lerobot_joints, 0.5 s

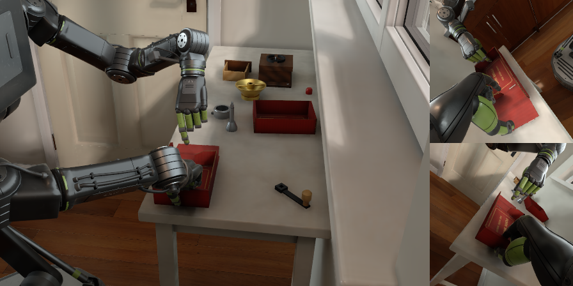R joints 67 34 -83 79 115 -52 -65, 495 -51 21, 1 20 -98, -2 98 20, 0, tips 16 39 123, 16 55 124, 7 46 62, -10 43 56, -22 42 51. L joints 41 32 -28 96 72 -95 -51, 474 169 72, 7 10 -99, -4 99 10, 47, tips 14 -5 123, 15 -90 124, 6 -43 74, -10 -40 66, -22 -39 59. Torso joints 390. Base. Camera 720 -895 663, -14 85 -50, 99 17 0
{"right_j1.pos": 67.2, "right_j2.pos": 34.2, "right_j3.pos": -82.8, "right_j4.pos": 78.9, "right_j5.pos": 115.5, "right_j6.pos": -51.5, "right_j7.pos": -65.0, "right_grip.pos": 0, "right_thumb_x.pos": 15.7, "right_thumb_y.pos": 39.3, "right_thumb_z.pos": 123.0, "right_index_x.pos": 16.3, "right_index_y.pos": 55.3, "right_index_z.pos": 123.6, "right_middle_x.pos": 6.6, "right_middle_y.pos": 45.7, "right_middle_z.pos": 61.6, "right_ring_x.pos": -9.9, "right_ring_y.pos": 42.8, "right_ring_z.pos": 56.2, "right_little_x.pos": -22.2, "right_little_y.pos": 41.9, "right_little_z.pos": 51.3, "left_j1.pos": 41.5, "left_j2.pos": 32.0, "left_j3.pos": -28.5, "left_j4.pos": 96.4, "left_j5.pos": 72.1, "left_j6.pos": -95.2, "left_j7.pos": -50.9, "left_grip.pos": 49, "left_thumb_x.pos": 13.8, "left_thumb_y.pos": -4.6, "left_thumb_z.pos": 123.3, "left_index_x.pos": 14.8, "left_index_y.pos": -89.7, "left_index_z.pos": 124.0, "left_middle_x.pos": 6.0, "left_middle_y.pos": -43.5, "left_middle_z.pos": 73.9, "left_ring_x.pos": -9.9, "left_ring_y.pos": -40.5, "left_ring_z.pos": 66.1, "left_little_x.pos": -21.5, "left_little_y.pos": -39.1, "left_little_z.pos": 59.4, "t1.pos": 390.3, "forward.pos": 0.0, "left.pos": 0.0, "turn_left.pos": 0.0}

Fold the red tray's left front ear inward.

{"right_j1.pos": 66.4, "right_j2.pos": 33.6, "right_j3.pos": -83.1, "right_j4.pos": 77.8, "right_j5.pos": 115.5, "right_j6.pos": -51.6, "right_j7.pos": -65.7, "right_grip.pos": 0, "right_thumb_x.pos": 17.1, "right_thumb_y.pos": 52.5, "right_thumb_z.pos": 118.0, "right_index_x.pos": 18.1, "right_index_y.pos": 42.7, "right_index_z.pos": 118.6, "right_middle_x.pos": 6.6, "right_middle_y.pos": 45.2, "right_middle_z.pos": 62.7, "right_ring_x.pos": -10.0, "right_ring_y.pos": 43.0, "right_ring_z.pos": 56.4, "right_little_x.pos": -21.9, "right_little_y.pos": 41.9, "right_little_z.pos": 51.4, "left_j1.pos": 31.4, "left_j2.pos": 38.7, "left_j3.pos": -25.0, "left_j4.pos": 104.9, "left_j5.pos": 76.4, "left_j6.pos": -94.9, "left_j7.pos": -49.5, "left_grip.pos": 49, "left_thumb_x.pos": 13.3, "left_thumb_y.pos": -4.5, "left_thumb_z.pos": 123.3, "left_index_x.pos": 15.1, "left_index_y.pos": -90.1, "left_index_z.pos": 123.5, "left_middle_x.pos": 5.8, "left_middle_y.pos": -43.5, "left_middle_z.pos": 73.2, "left_ring_x.pos": -9.9, "left_ring_y.pos": -40.6, "left_ring_z.pos": 66.0, "left_little_x.pos": -20.7, "left_little_y.pos": -39.3, "left_little_z.pos": 59.2, "t1.pos": 390.0, "forward.pos": 0.0, "left.pos": 0.0, "turn_left.pos": 0.0}
